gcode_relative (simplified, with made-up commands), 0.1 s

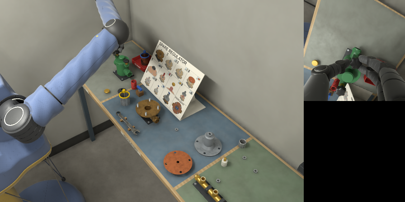R 857 126 156, 0 0 -100, 98 20 0, 21, tips 0 -22 176, 15 21 177, -15 22 177. Base. Camera -140 -1196 1233, 51 52 -68, 70 -72 -2

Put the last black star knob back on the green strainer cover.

G91 G1 X0.4 Y0.2 Z1.0 A0.0 B0.0 C0.0 S8.5
M100 (thumb) 0.0 -13.6 6.0
M100 (index) 0.0 9.6 3.5
M100 (middle) 0.0 10.6 3.5
